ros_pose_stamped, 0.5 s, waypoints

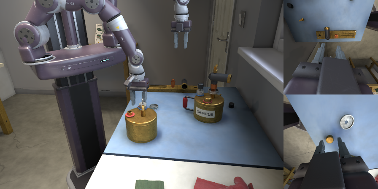R 288 158 48, 0 0 -100, 80 60 0, 45. L 268 459 271, 1 -1 -100, -85 -52 0, 39. Base. Camera 997 -320 486, -74 52 -42, 59 80 -5
right_pose: {position: {x: 0.2882, y: 0.1580, z: 0.0481}, orientation: {x: -0.448, y: -0.894, z: -0.002, w: 0.002}}
right_gripper: {position: 0.0454}
left_pose: {position: {x: 0.2676, y: 0.4585, z: 0.2713}, orientation: {x: 0.873, y: -0.488, z: 0.005, w: 0.001}}
left_gripper: {position: 0.0386}
base: {forward: 0.0000, left: 0.0000, turn_left: 0.000}

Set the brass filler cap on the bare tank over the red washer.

right_pose: {position: {x: 0.2862, y: 0.1524, z: 0.0212}, orientation: {x: -0.448, y: -0.894, z: 0.000, w: -0.002}}
left_pose: {position: {x: 0.2676, y: 0.4584, z: 0.2713}, orientation: {x: 0.873, y: -0.488, z: 0.005, w: 0.001}}
base: {forward: -0.0001, left: 0.0000, turn_left: 0.000}
